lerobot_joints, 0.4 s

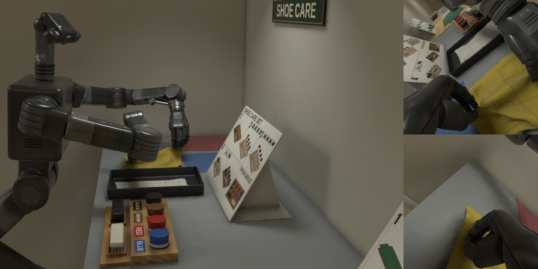R joints 79 3 -91 104 67 -55 12, 303 189 15, 0 2 -100, -1 100 2, 1, tips 16 42 122, 21 56 125, 4 59 124, -12 55 122, -28 58 109. L joints 74 52 -64 91 108 -76 -56, 482 207 70, 0 -2 -100, 0 100 -2, 0, tips 15 -41 124, 21 -56 126, 4 -55 125, -12 -50 122, -27 -52 109. Torso joints 237. Base. Camera 328 -1640 602, 14 96 -25, 99 -14 0
{"right_j1.pos": 79.0, "right_j2.pos": 3.5, "right_j3.pos": -90.6, "right_j4.pos": 103.7, "right_j5.pos": 66.5, "right_j6.pos": -54.6, "right_j7.pos": 11.9, "right_grip.pos": 1, "right_thumb_x.pos": 15.7, "right_thumb_y.pos": 41.8, "right_thumb_z.pos": 122.4, "right_index_x.pos": 20.7, "right_index_y.pos": 56.0, "right_index_z.pos": 124.5, "right_middle_x.pos": 4.3, "right_middle_y.pos": 58.8, "right_middle_z.pos": 124.3, "right_ring_x.pos": -12.4, "right_ring_y.pos": 55.5, "right_ring_z.pos": 121.6, "right_little_x.pos": -28.0, "right_little_y.pos": 57.5, "right_little_z.pos": 109.4, "left_j1.pos": 73.9, "left_j2.pos": 52.1, "left_j3.pos": -64.3, "left_j4.pos": 91.3, "left_j5.pos": 108.4, "left_j6.pos": -76.4, "left_j7.pos": -56.0, "left_grip.pos": 0, "left_thumb_x.pos": 15.0, "left_thumb_y.pos": -41.4, "left_thumb_z.pos": 124.1, "left_index_x.pos": 21.3, "left_index_y.pos": -56.0, "left_index_z.pos": 125.7, "left_middle_x.pos": 3.9, "left_middle_y.pos": -55.3, "left_middle_z.pos": 125.0, "left_ring_x.pos": -12.5, "left_ring_y.pos": -49.9, "left_ring_z.pos": 121.6, "left_little_x.pos": -27.3, "left_little_y.pos": -52.4, "left_little_z.pos": 109.1, "t1.pos": 237.3, "forward.pos": 0.0, "left.pos": 0.0, "turn_left.pos": 0.0}

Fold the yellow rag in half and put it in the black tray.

{"right_j1.pos": 79.1, "right_j2.pos": 3.2, "right_j3.pos": -90.6, "right_j4.pos": 103.6, "right_j5.pos": 66.6, "right_j6.pos": -54.7, "right_j7.pos": 12.0, "right_grip.pos": 0, "right_thumb_x.pos": 18.0, "right_thumb_y.pos": 61.3, "right_thumb_z.pos": 114.1, "right_index_x.pos": 20.2, "right_index_y.pos": 43.9, "right_index_z.pos": 120.2, "right_middle_x.pos": 4.2, "right_middle_y.pos": 52.8, "right_middle_z.pos": 122.0, "right_ring_x.pos": -12.4, "right_ring_y.pos": 53.1, "right_ring_z.pos": 121.7, "right_little_x.pos": -27.5, "right_little_y.pos": 55.1, "right_little_z.pos": 109.4, "left_j1.pos": 73.9, "left_j2.pos": 52.1, "left_j3.pos": -64.3, "left_j4.pos": 91.4, "left_j5.pos": 108.4, "left_j6.pos": -76.4, "left_j7.pos": -56.0, "left_grip.pos": 0, "left_thumb_x.pos": 15.3, "left_thumb_y.pos": -42.1, "left_thumb_z.pos": 124.0, "left_index_x.pos": 21.3, "left_index_y.pos": -55.0, "left_index_z.pos": 125.0, "left_middle_x.pos": 4.0, "left_middle_y.pos": -54.8, "left_middle_z.pos": 124.2, "left_ring_x.pos": -12.5, "left_ring_y.pos": -50.5, "left_ring_z.pos": 121.6, "left_little_x.pos": -27.3, "left_little_y.pos": -52.4, "left_little_z.pos": 109.1, "t1.pos": 237.3, "forward.pos": 0.0, "left.pos": 0.0, "turn_left.pos": 0.0}
